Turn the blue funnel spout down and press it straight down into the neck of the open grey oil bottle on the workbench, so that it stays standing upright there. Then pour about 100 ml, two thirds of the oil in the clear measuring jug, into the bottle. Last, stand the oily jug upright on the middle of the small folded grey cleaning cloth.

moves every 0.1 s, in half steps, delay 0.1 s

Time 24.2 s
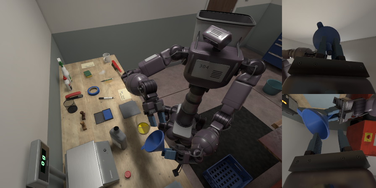C547 R525643335526564428583522550046e484658436 L532665308409459493536431437017e638690370

hold
R499500497498500499495
R503508486
R508518473499500502500
R513528460
R516532455499502502500
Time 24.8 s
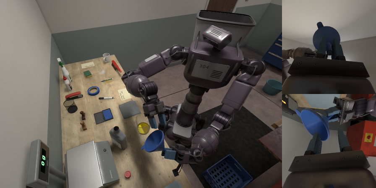C547 R526645331526564428583523550042e486659433 L532665308409459494536431437017e638690370

R513530460
R509522471
R504514484500500500500
R504508491
hold
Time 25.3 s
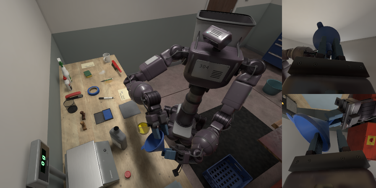C547 R528652323525564427584523550041e489662428 L532665308409459494536431437017e638690370

hold
R499500502500500500460
hold
hold
hold
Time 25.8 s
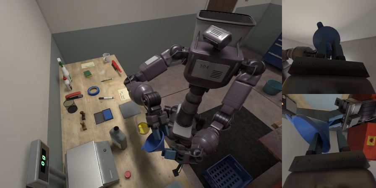C547 R528652323525564427584523550029e489662428 L532665308409459494536431437017e638690370

hold
hold
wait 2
L499502502499502497540
L499502502499502497540
L499502502499500497540
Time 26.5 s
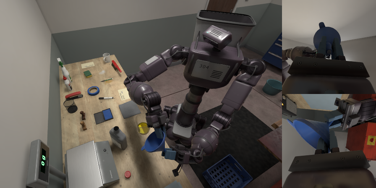C547 R528652323526564428584522550009e489662428 L532665308410458493536432436017e637690370

L499502502499500497540
L500500500499502497536
hold
L501500498500500500500
L500500500
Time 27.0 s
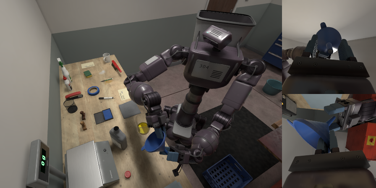C547 R528652322525564427584523550009e489662428 L532665308409459494535431437057e638690370

L502500501
L511504500
L523512501
R494492504501500503500 L542518503
R486482509502502505500 L554524506
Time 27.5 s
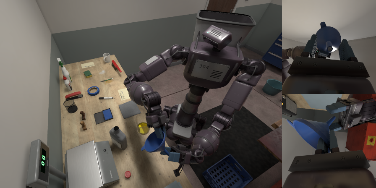C547 R528652323525564428584523550009e489661428 L535667308409459493536431437060e642693371

R472476517506504511500 L552522503
R458476524512506518500 L543518504
R439472536516506526500 L532510502
R427472544518508531500 L521506502
R418474551520510531500 L510502502
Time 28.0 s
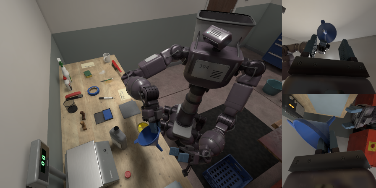C547 R517645329511573433581532549009e482649432 L547671309409459493536431437060e651699373

R414480554520510531500 L504502501
R414486554520508531500
R414492554520508531500
R414498554520508531500
R417506553520510531500
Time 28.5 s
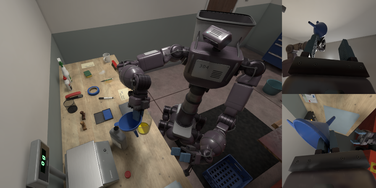C547 R495641344483584448574546550009e476636444 L548672310409459493536431437060e651699373

R422516551520510531500
R430528548519508529500
R444538538515506523500
R462546526511504517500
R480542514
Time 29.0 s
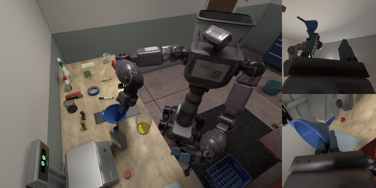C547 R477648356459583463565555553009e473632453 L548672310409459494536431437060e651699373

R491536505501502503500
R497518501
R500506500
hold
hold
R501512503496508494500
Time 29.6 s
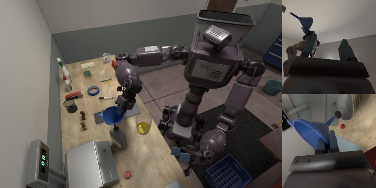C547 R475654357457583464564556553009e473634455 L548672310409459493536431437060e651699373

R500526504493514491500
R499538504495510491500
R499542502
R500548500
R502552501
